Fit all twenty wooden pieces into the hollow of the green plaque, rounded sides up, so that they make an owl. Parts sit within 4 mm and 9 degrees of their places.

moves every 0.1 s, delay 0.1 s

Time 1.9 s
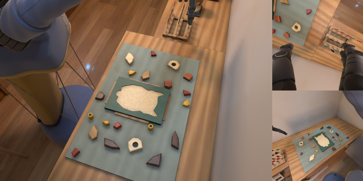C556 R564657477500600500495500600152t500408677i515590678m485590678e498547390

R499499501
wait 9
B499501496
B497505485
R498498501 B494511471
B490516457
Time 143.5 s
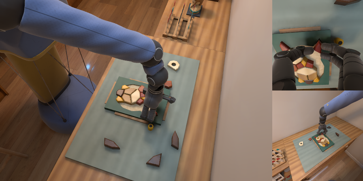C556 R520710362500600500456500410019t500477659i515519660m485519660e428560346

hold
R500499501
R501499502500501500500e501510494
R500501502e500514490
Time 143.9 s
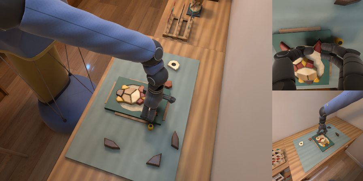C556 R520710362500600500456500410019t500477659i515519660m485519660e429560346

R500503502e501514490
R499505501e502513492
R501504501e503514493
R502503499e502515492
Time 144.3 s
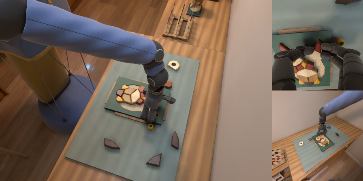C556 R520712362500600500455500410019t500477659i515519660m485519660e428564342

R502501500e501514492
R501500501e501512493
R500500501
R500499501
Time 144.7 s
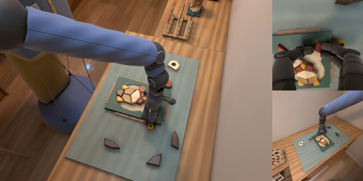C556 R521713362500600500455500410019t500477659i515519660m485519660e428568339

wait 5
Rt500505497i500497499m500497498
Rt500501500i500499500m500499500
Rt500499500i500501500m500501500
Rt500497500i500503500m500503500
Rt500496500i500504500m500504500
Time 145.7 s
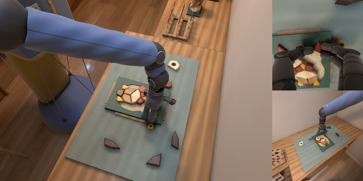C556 R521713361500600500455500410020t500477659i515519660m485519660e428569339

Rt500495500i500506500m500506500
Rt500497500i500505500
hold
hold
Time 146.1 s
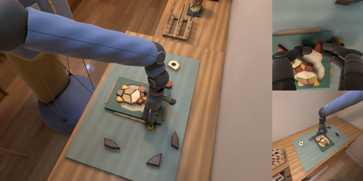C556 R521713361500600500455500410030t500473659i515524660m485525660e428569339

hold
R499497502
R499495502
R500492501500501500500e498505495
R501488500500503500500e496508492
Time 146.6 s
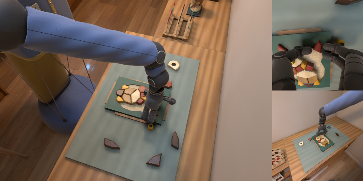C556 R521712362500600500455500410031t500472659i515526660m485526660e428568339

R501486499500507500500e496510490
R502488498500514500500e496519485
R504491495500523500500e496533478
R506496492500533500500e499537480
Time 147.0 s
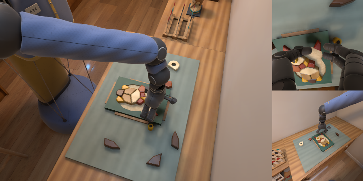C556 R521708361501600500446501416031t500472659i515526660m485526660e425572334

R507498489500541501500
R508499489499546501500
R508498489499548500500
R508498489499548500500e503513497
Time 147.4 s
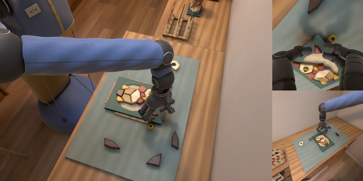C556 R524707356500600501410500457031t500472659i515526660m485526660e425583328

R508499489500547500500e505512499
R509499489499547500500e506515499
R508499488499548500500e505516498
R508498488500549500500
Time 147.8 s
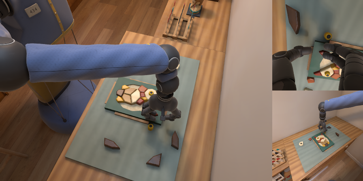C556 R528707351500600500403500525031t500472659i515526660m485526660e426588327

R508498488500549500500
R509499489499549500500
R509499489499549500500e508514502
R508499489499548500500e508502506
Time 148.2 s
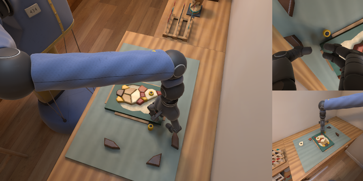C556 R532707345500600501443500582031t500472659i515526660m485526660e427595325

R508498489500546500500e508504505
R508498489500546500500e507510503
R507499488500547500500e508506505
R508499488499547500500e509506506
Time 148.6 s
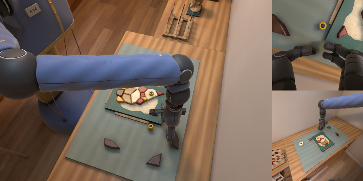C556 R535707340500600501508499600031t500472659i515526660m485526660e429597327

R508497489499546500500e510507506
R508499489499546500500e509510505
R508499489499547500500e509502508
R508500490500547500500e510495511
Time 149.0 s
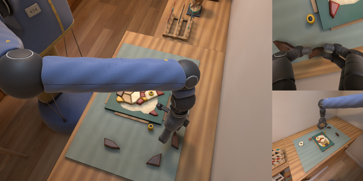C556 R539707335500600500569500573031t500472659i515526660m485526660e432598328

R507500489500546500500e510498510
R507501490499541500500e510500510
R505505492499535500500e509506507
R504504495499526499500
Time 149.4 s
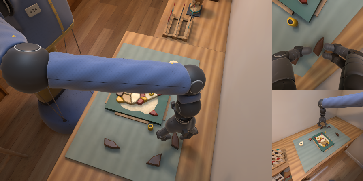C556 R542708330500600501599500516031t500472659i515526660m485526660e435596332

R502504496500517500500
R501501498500509500500
hold
hold
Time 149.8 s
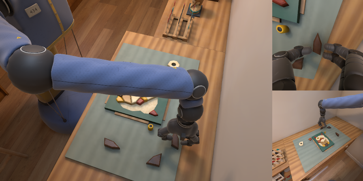C556 R544710327500600501599500488031t500472659i515526660m485526660e436599333

hold
R499500501
R498502500
R498504500
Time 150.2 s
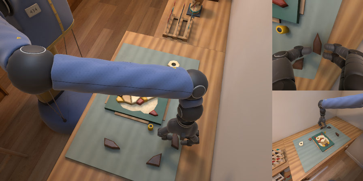C556 R544710328500600500599500488031t500472659i515526660m485526660e436599332

R499505500
R499506501
R499506502
R499503502
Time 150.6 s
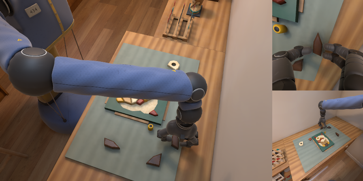C556 R543713327500600500599500488031t500472659i515526660m485526660e436601332

R500501501
hold
hold
hold
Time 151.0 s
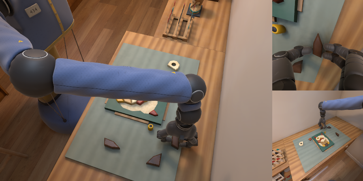C556 R543714327500600500599500488031t500472659i515526660m485526660e436602332

Rt500507500i500494500m500495500
hold
Rm500495500
Rt500500499i500499499m500499499
Rt500504497i500496498m500496498
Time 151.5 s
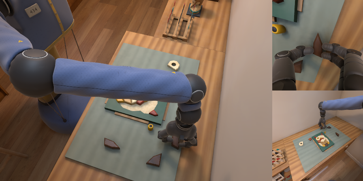C556 R543714327500600500599500488022t500477659i515522661m485522661e436602332

Rt500509495i500493496m500493496
R499497502t500511494i500492496m500492496
R499495502i500491496m500491496
R499493501t500511495
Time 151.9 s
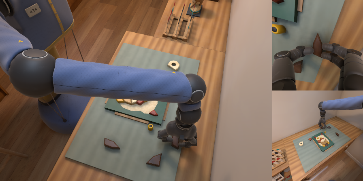C556 R543714327500600500599500488022t500477659i515521660m485522660e436602332

R499491501t500510495i500492497m500492497
R500492501t500509495
Ri500493497m500493497
Rt500508495
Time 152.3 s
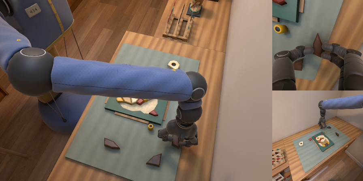C556 R543711327500600500599500488022t500477659i515521660m485522660e436600332

Ri500494497
Rt500508496m500494498
R499496502
R499491502
R498486503t500507496
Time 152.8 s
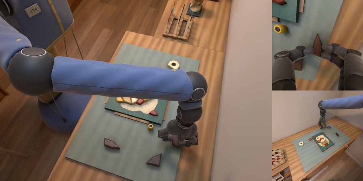C556 R543711327500600500599500488022t500477659i515521660m485522660e436600332

R496482505500498500500
R492482512500493500500e496488500
R488484521500488500500
R481489533500482500500
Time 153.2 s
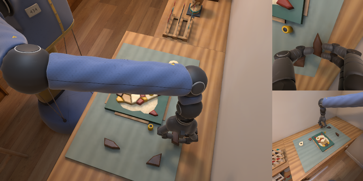C556 R542705329500600500600500492022t500477659i515521660m485522660e434596331

R475494542500476500500
R470497549500472500500i500495498m500495498e485487492
R468499554500469500500e488486495
R467498556501468501500e490487497
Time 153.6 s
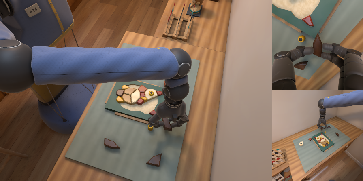C556 R532703345501600499597499524022t500477659i515521660m485522660e427589328

R467498556501468501500e493490499
R467499556501468501500e495489501
R467499555501468501500
R467499555501468501500
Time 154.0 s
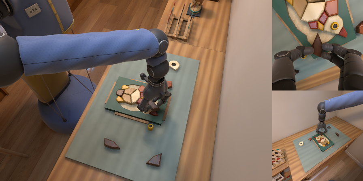C556 R519703367501600499576500565022t500477659i515521660m485522660e423583327

R467500555501469501500
R471502550501472501500e505493507
R476503542501476501500
R482503531501482501500
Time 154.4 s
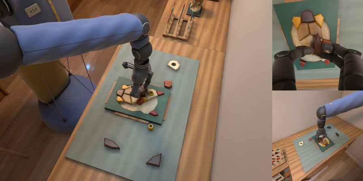C556 R505704389501600499542500591022t500477659i515521660m485522660e423579329

R489502520501489500500
R494501511500494500500
hold
hold
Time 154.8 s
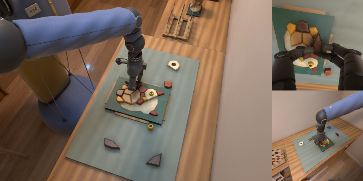C556 R500705398501600500524500597022t500477659i515521660m485522660e425578331

hold
hold
R499500501501501500500
R500502501
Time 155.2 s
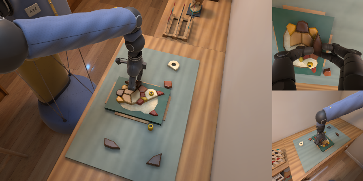C556 R500705398500600500524500597022t500477659i515521660m485522660e425578331

R500504501
R500505502
R499505502
R499505501
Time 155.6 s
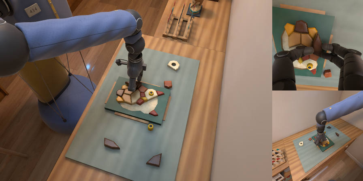C556 R500707398500600501524499597022t500477659i515521660m485522660e425579331

R499505501
R499505501
R500504501
R500503501
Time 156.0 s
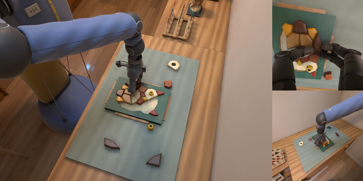C556 R500710398500600501524499597022t500477659i515521660m485522660e426581330

R500502501
hold
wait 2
Rt500504498i500497499m500497499
Rt500500499i500499500m500499500
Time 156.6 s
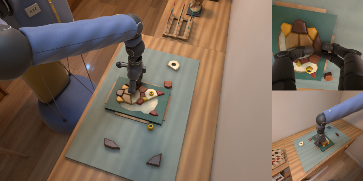C556 R500711398500600501524499597022t500477659i515521660m485522660e426582330

Rt500498500i500502500m500502500
hold
Rt500498500
hold
